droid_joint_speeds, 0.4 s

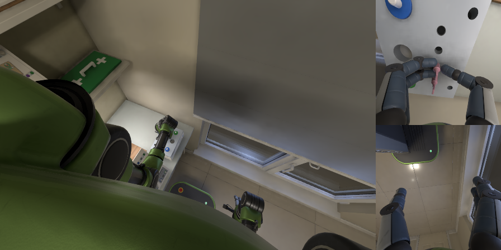R joints -1 -38 112 0 -108 0, 152 -220 119, 11 0 -99, 99 0 11, 126, tips 0 -75 146, 12 74 147, -12 74 147. L joints 12 -5 83 -39 -77 -90, 397 352 87, -2 -4 -100, -7 100 -4, 6, tips 0 13 130, 12 -11 131, -12 -11 130. Torso joints 833. Base. Head 25 62. Camera 89 28 1040, 43 20 -88, 42 -91 0

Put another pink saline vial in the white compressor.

[0.00, 0.00, 0.00, 0.00, 0.00, 0.00, 0.00, 0.000, 0.000, 0.000, 0.000, 0.000, 0.000, 0.000, 0.000, 0.000, 0.00, 0.02, -0.01, 0.00, -0.06, 0.06, 1.00, 0.000, -0.005, -0.004, 0.000, 0.006, -0.004, 0.000, 0.003, -0.001, 0.000, 0.000, 0.000, 0.000, 0.00, 0.00]
